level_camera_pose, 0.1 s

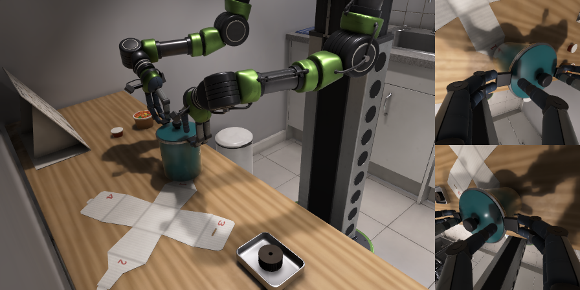R -201 451 953, 25 91 -34, -55 42 72, 34, tips 0 -26 145, 12 25 147, -12 25 147. L -104 452 826, -25 91 33, -55 -41 72, 34, tips 0 26 146, 12 -25 147, -12 -25 146. Base. Camera 1440, -4 51 86, 100 7 0
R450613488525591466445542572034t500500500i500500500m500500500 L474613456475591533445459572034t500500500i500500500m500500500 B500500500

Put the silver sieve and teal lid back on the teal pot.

R450614488526590466445543572019i500491498m500491499 L474614457474591533445458572018t500500499i500508498m500509498
